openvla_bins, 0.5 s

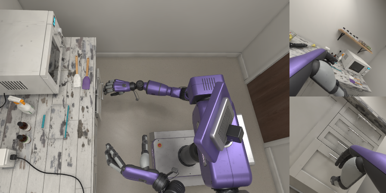R -365 -29 2045, -74 31 59, -66 -24 -71, 56, tips 26 42 217, 36 123 219, 7 124 220, -22 123 213, -48 127 191. L -94 251 1070, -32 -72 61, 95 -20 25, 168, tips 26 18 216, 37 -182 218, 7 -183 219, -22 -184 213, -49 -181 180. Camera 2274, 11 -38 -92

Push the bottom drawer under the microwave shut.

103 129 125 128 128 128 86 128 128 128 128 128 128 128 127 128 128 128 128 128 128 128 128 128 128 128 128 128 255 128 128 128 128 128 128 128 128 128 128 128 128 128 128 128
